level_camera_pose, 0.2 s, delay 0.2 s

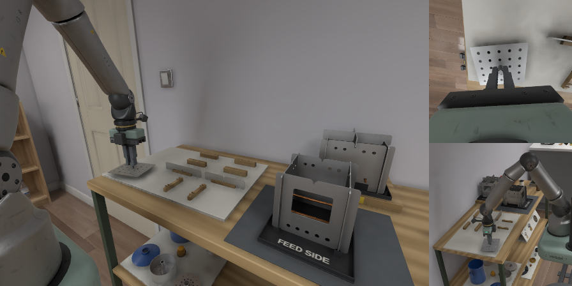R -303 258 645, 0 100 0, 96 0 -30, 11. Base. Camera 304, -1 29 96, 100 2 0
R424564411500600500596500470011 B500500500

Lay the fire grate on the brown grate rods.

R441556403500600500585500447000
